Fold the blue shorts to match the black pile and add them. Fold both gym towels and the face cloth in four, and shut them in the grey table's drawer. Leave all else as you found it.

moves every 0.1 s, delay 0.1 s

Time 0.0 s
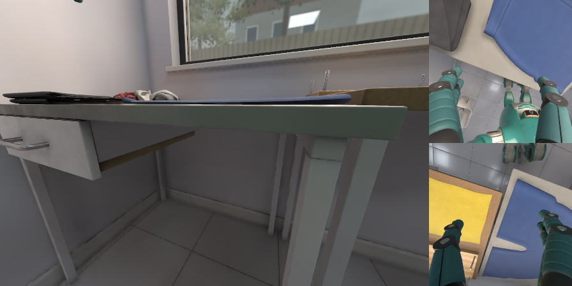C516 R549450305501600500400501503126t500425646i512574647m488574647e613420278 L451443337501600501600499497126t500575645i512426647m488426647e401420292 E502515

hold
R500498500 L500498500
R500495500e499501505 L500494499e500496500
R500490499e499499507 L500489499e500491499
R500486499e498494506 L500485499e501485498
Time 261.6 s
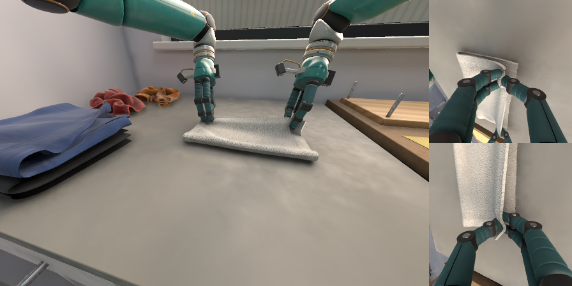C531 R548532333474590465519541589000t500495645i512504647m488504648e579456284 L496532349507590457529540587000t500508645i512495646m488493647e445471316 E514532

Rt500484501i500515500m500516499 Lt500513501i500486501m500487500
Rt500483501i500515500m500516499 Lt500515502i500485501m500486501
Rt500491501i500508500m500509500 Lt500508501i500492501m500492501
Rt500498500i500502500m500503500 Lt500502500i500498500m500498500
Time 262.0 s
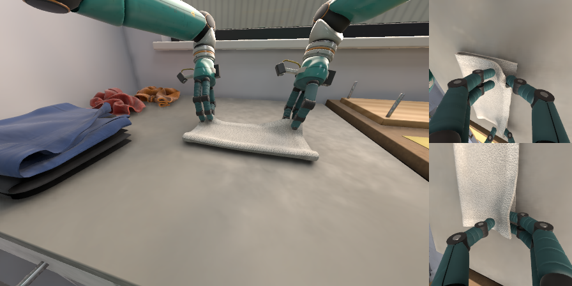C531 R548532333474590465519541589022t500480645i512519646m488519646e579456284 L496532349507590457529540587022t500520646i512481647m488481646e445471316 E514532

Rm500499501 Lm500501500
R500500501
Rt500501500 Lt500499500
R500499501 L500499501
hold
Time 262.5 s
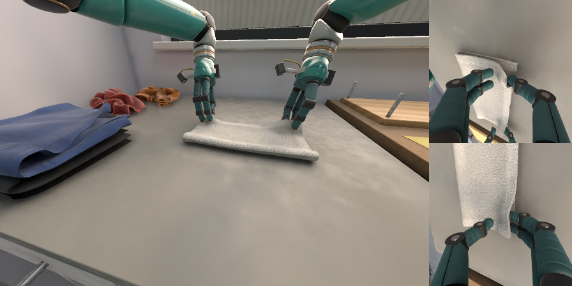C531 R548532333474590464519541589023t500479645i512519646m488519647e578456284 L496532349507590457529540587023t500521645i512480647m488481646e445471316 E514532

hold
hold
R502501504502500499500 L500500504502500501500
R504501507505500497500 L500500507505500501500
R506501511508500496500 L500500511508500501500
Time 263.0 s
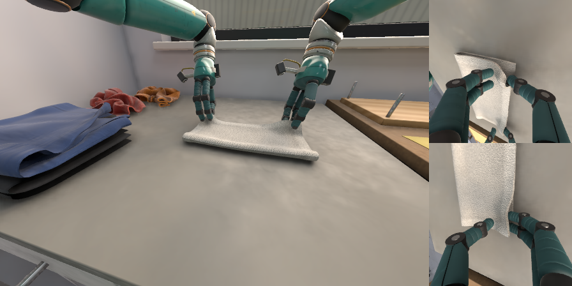C531 R549532335475591466519539590022t500480645i512519646m488519647e578456284 L496532350507591458529538588023t500520645i512481647m488481646e446470316 E514532

R507500514509500495500 L499499515510500501500
R508497517511500493500 L500497519513500500500
R509492518514500492500e506479497 L499493520515500500500
R511485509514499494500e516469491 L495486513515501500500
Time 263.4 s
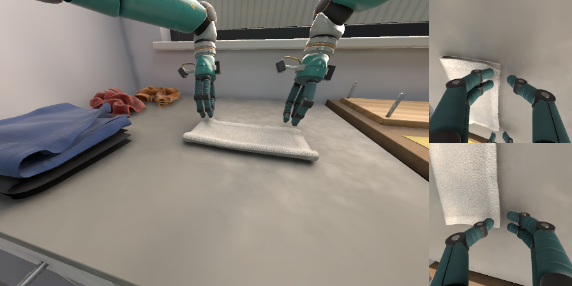C531 R552531341483597480522523595022t500480645i512519646m488519647e579453284 L496531358506596474528523593023t500520645i512481647m488481646e444468317 E514532

R512479499513497495500 L492479504515502500500
R510476493511496497500 L491476497512503499500
R509475490508495499500 L492475495508504499500
R509475489505494499500 L492475494505505499500
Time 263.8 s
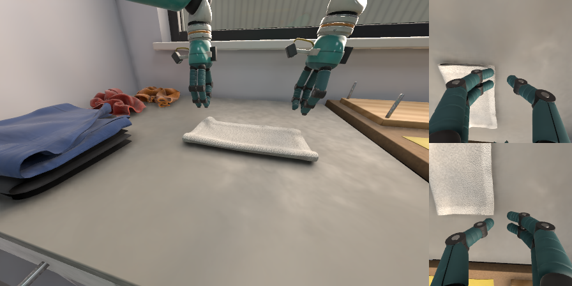C531 R557523341490599498518504598022t500480645i512519646m488519647e588439279 L493523359506600493532505595023t500520645i512481647m488481646e432462317 E514532

R507476488504494499500 L492476493504505500500
R506479488503494500500 L493479493502504500500
R505482489502495501500e510484488 L494482493501504500500
R504487491500497500500e506488491 L496487494500503500500
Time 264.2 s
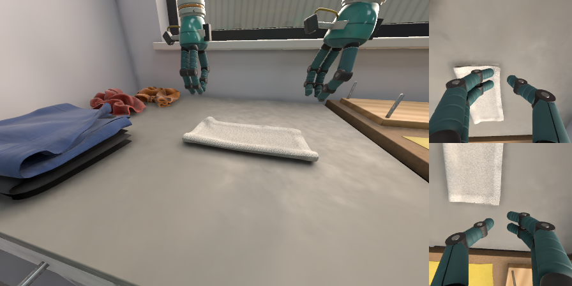C531 R560513336490599503510498600022t500480645i512519646m488519647e596431271 L490513357506600498538499592023t500520645i512481647m488481646e424457316 E514532

R502491494500498500500 L497491495500502500500
R501495497 L498494498
hold
R500500500
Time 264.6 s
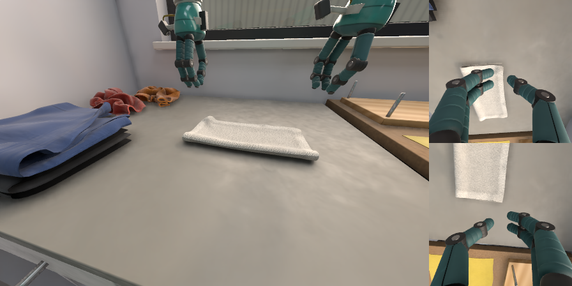C531 R561509334490599503507498600022t500480645i512519646m488519647e598427268 L489509355506600498541499591023t500520645i512481647m488481646e422454316 E514532

hold
R499500500500499500500t500496500i500504500m500505500
R497500500500497500500t500487500i500513500m500513500 L499499500501501500500
R493501499500495499500t500484500i500516500m500517500 L497498499501503500500
R488501499500491499500t500487500 L494496499502504499500
